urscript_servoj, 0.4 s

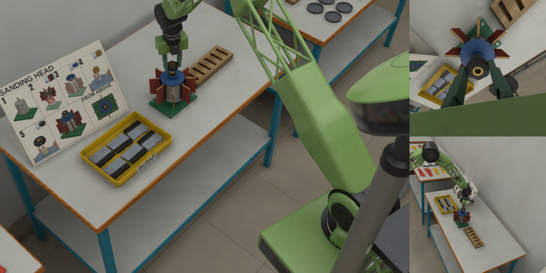R joints -1 54 88 0 38 -166, 966 16 183, 0 0 -100, -22 -97 0, 42. Torso joints 816. Base. Camera -320 775 1506, 53 -38 -76, -56 -83 3
servoj([-0.0183, 0.9495, 1.5320, -0.0037, 0.6613, -2.8961])
rq_move(152)
set_torso([0.816])
set_base([0.000, 0.000, 0.0000])

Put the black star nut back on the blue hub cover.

servoj([-0.0184, 0.9531, 1.5318, -0.0039, 0.6582, -2.8958])
rq_move(176)
set_base([0.000, 0.000, -0.0001])
